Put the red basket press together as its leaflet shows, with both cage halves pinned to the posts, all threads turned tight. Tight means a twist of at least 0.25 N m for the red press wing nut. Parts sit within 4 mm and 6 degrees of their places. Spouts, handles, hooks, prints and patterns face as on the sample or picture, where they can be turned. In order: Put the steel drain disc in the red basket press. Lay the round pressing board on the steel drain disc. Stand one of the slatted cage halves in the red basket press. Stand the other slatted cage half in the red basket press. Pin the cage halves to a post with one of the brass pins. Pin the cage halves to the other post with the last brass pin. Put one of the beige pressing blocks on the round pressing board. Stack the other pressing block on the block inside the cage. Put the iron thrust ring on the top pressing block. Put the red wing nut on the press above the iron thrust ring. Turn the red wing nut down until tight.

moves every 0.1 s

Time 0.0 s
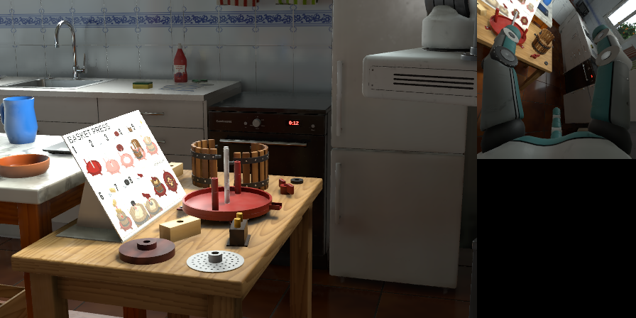C513 R643537684422529555561517577158t500410647i585472647m553573647r447573647l415472647e654429621

R499500500
Rt500508503i496502502m498497502r503497502l504502502
Rt500537510i482508507m488484507r512485507l518508507
Rt500569507i461516510m475466510r526467510l538517510
Rt500591489i450520507m468456507r533458508l549522507
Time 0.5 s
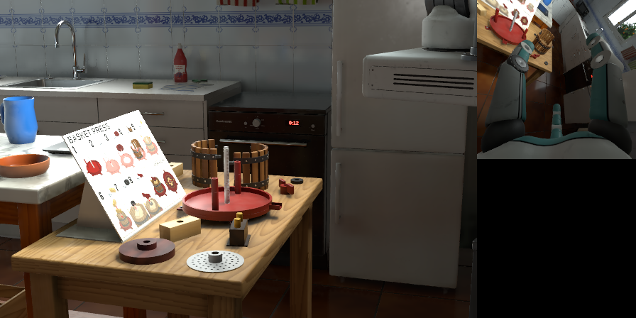C513 R643538684422529555561517577137t500431654i577476651m547565651r453565651l423476651e654429621

Rt500578476i455517502m470460502r531461502l545519502
Rt500546478i471511499m481475499r520475499l529512499
Ri494503500m496495500r507492499l506503500
Rt500507495i497501499m499498499r501498499l503501499
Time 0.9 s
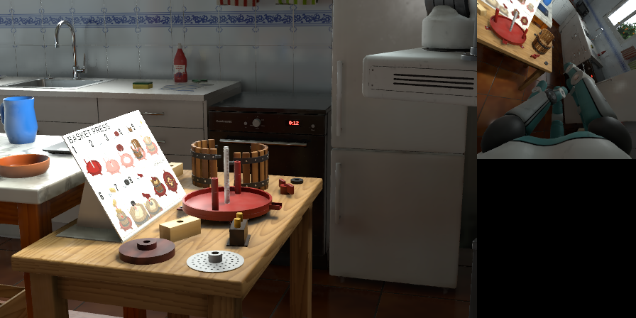C513 R643538684422529555561518577035t500519635i529495656m516523656r486525656l470497656e654429621

Rt500496503i494501492m497496492r502496492l507500492
Rt500491506i488501474m496494475r504491474l509498473
Rt500480512i496497459m500499458r499497459l504496459
Rt500484510i504495464m504504462r496503463l496495464
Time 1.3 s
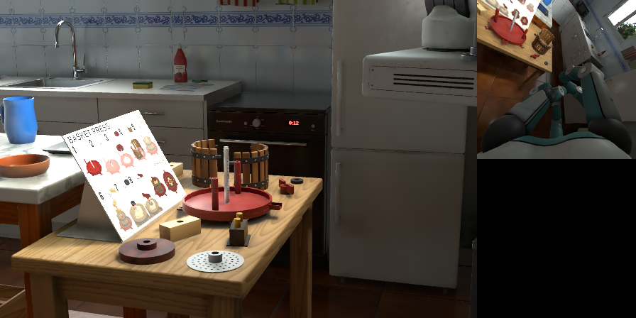C513 R643538684422529555561518577021t500516636i516497632m513516634r488515635l482497632e654429621

Rt500486509i509495477m503506475r497506475l492495478
Rt500493504m501503491r497505492l494497491
Ri504499496m501502497r498503497l497498496
Rm499500500r500500499
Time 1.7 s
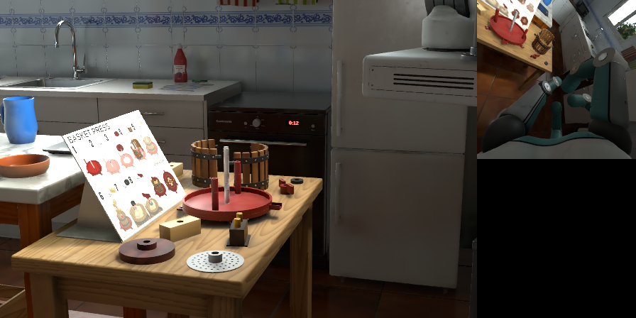C513 R643538684422529555561518577019t500501646i525492609m515521609r485521611l475492609e654429621

Rt500486504m496494502r504494502
Rm498497504r502497504
Rt500490502m500499505r501499505
Rt500501498m502502506r499502506
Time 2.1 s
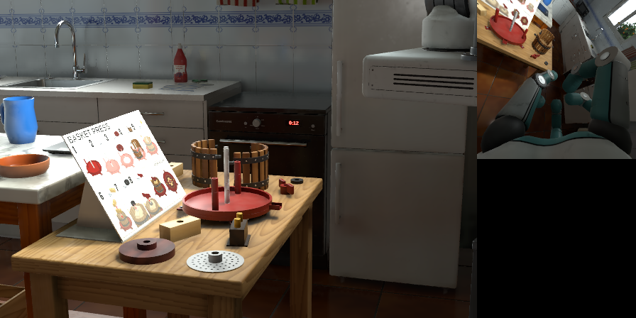C513 R643538684422529555561518577021t500488650i526492608m513518613r487518614l475491608e654429621

Rt500506496m502502506r498503506
Rt500507495m501502506r498502506
Rt500506495m501502505r498502506
Rt500504497m501502505r499502505
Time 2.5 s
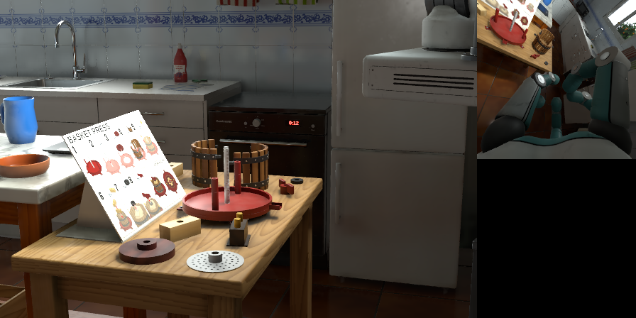C513 R643538684422529555561518577021t500496644i526492608m515520620r485521621l475491608e654429621

Rm502502505r499502505
Rm502502505r498503505
Rm502503505r498503505
Rt500499500m502503505r498503505
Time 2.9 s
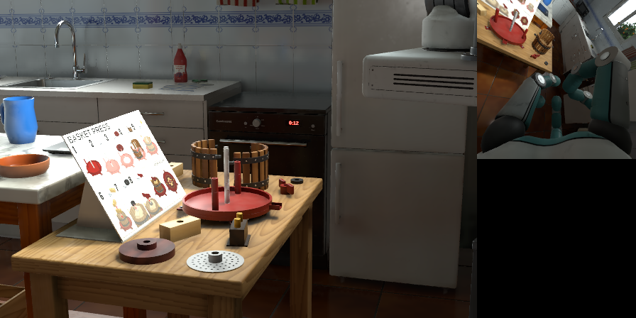C513 R643538684422529555561518577024t500497643i526492608m517523626r483524627l475491608e654429621

Rm502503505r498503505
Rm502503505r498503505
Rm502503505r498503505
R498499499m502503504r498503504
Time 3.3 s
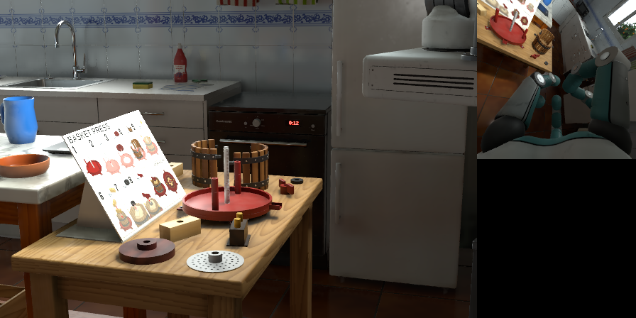C513 R643538684422529555561518577031t500497643i526492608m519526632r480527634l475491608e654429621

Rm502503504r498503504
R498499500m502503504r497503504
Rm502503504r497503504
Rm502503504r497504504
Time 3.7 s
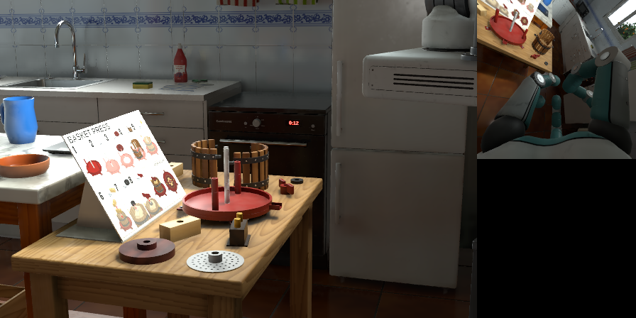C513 R642537684422529555561518577037t500496643i526492608m522530637r477531639l475491608e653429621

Rm502504504r497504504
Rm503504504r497504504 B504496500
Rm503504504r497504503 B510491500
Rm503504503r497504503 B517484500
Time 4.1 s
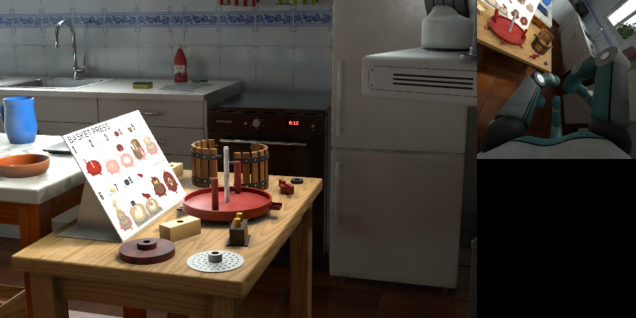C513 R642537686422529555561517577045t500496643i526492608m525535642r473536643l475491608e653429623

Rm503504503r497505503 B524478500
Rm503505503 B530472500
Rm503504502 B535467499
B540462499
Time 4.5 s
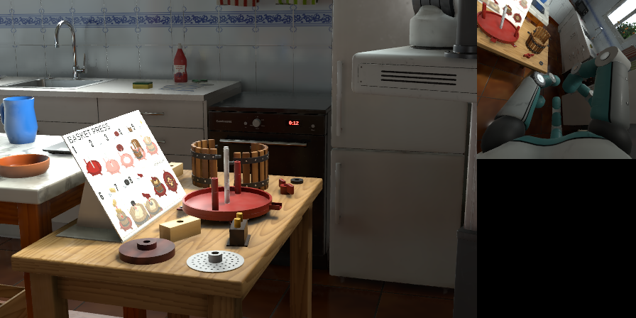C513 R639537702422529555561517577053t500496643i526492608m529540646r470541646l475491608e650429639

B544459500
B547456500
B549454499
B551452499
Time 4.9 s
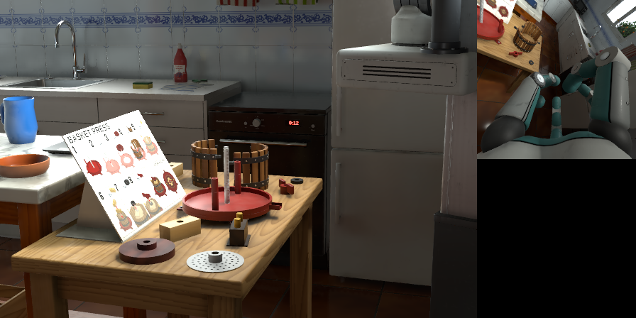C513 R635537729422529555561517577054t500496643i526492608m530541646r470541646l475491608e646429666

B552452500
B551452500
B550453499
B548455499
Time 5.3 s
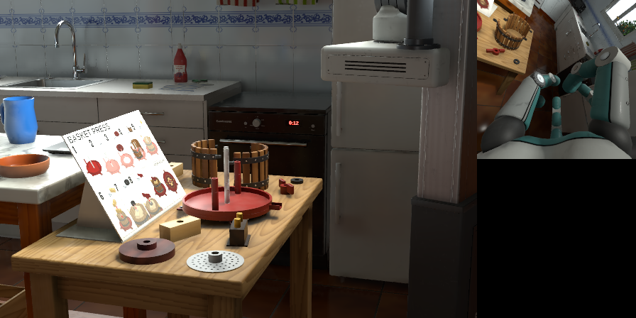C513 R631537756422529555561518577054t500496643i526492608m530541646r470541646l475491608e642429696

B545458500
B541462500
B536466500
B531471500
